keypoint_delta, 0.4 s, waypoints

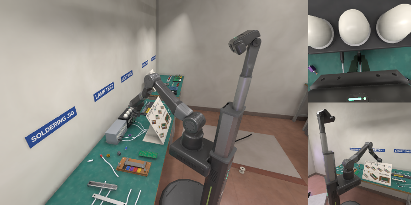R -216 839 1312, -32 94 8, 23 0 97, 11. Base. Camera 1666, 0 43 90, 100 1 0

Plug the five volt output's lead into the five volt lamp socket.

R487499502500499513496499492 B500500500
